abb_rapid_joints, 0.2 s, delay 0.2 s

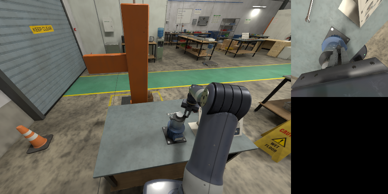R joints 13 39 73 0 67 -166, 553 -116 1018, 0 0 -100, -45 -89 0, 13. Torso joints 541. Base. Camera 28 160 1580, 79 6 -61, 8 -100 0
MoveAbsJ [13.3,39.0,73.4,0.1,67.5,-166.4], vmax, fine, tool0;
g_MoveTo 12.7;
Set_torso [541.1];
Set_base [0.0,0.0,0.0];

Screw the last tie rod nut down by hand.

MoveAbsJ [13.3,39.1,73.5,0.0,67.4,-148.4], vmax, fine, tool0;
g_MoveTo 0.1;
Set_base [0.0,0.1,0.0];
